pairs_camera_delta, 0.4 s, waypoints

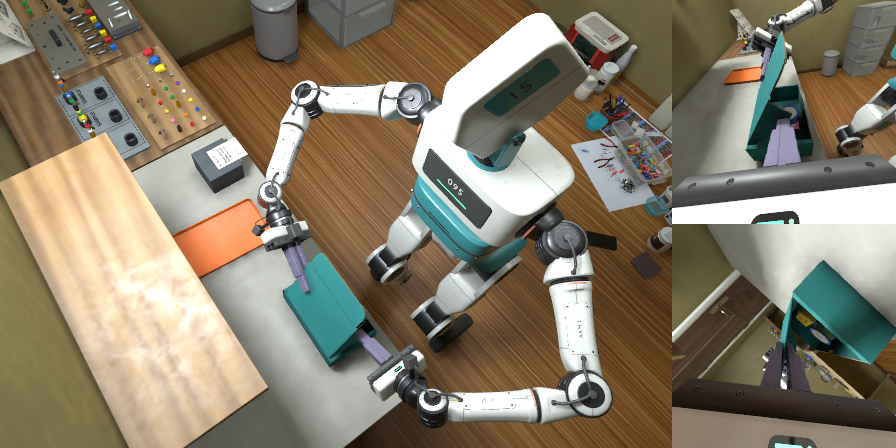R -71 159 1251, 40 90 -15, 65 -16 74, 8. L 62 275 1208, -53 -41 74, 81 -51 30, 0. Base. Camera 2120, 4 -46 -89

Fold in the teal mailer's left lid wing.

R: position x=+15 y=-1 z=+22 rotation rx=-10.3 ry=-12.7 rz=+5.4 grip=-8 | L: position x=+9 y=+6 z=+27 rotation rx=-0.2 ry=+0.1 rz=+0.0
